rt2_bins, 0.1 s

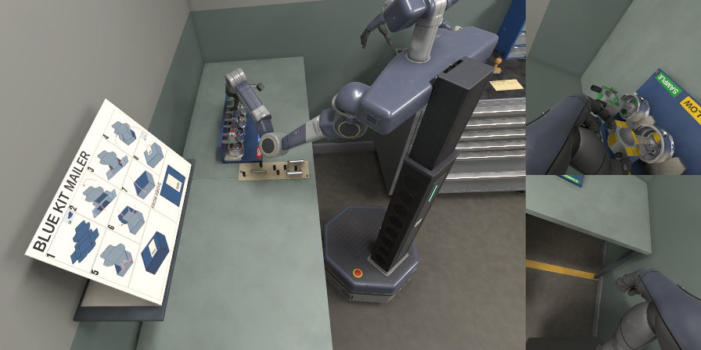R 422 -366 242, -24 -11 -97, 87 41 -26, 96, tips 15 -12 123, 21 106 124, 4 106 125, -13 107 122, -28 104 102. L 666 280 136, 17 20 -96, -76 64 0, 35, tips 15 -12 124, 15 -80 126, 7 -45 63, -10 -43 56, -22 -41 51. Base. Camera -405 883 1074, 54 -35 -77, -63 -77 -9

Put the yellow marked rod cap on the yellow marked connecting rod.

0 128 128 128 128 128 128 0 128 128 128 128 128 128 128 128 128 128 128 128 128 128 128 128 128 128 128 128 128 202 128 130 129 128 125 129 128 128 128 128 128 128 128 128 128 128 128 128
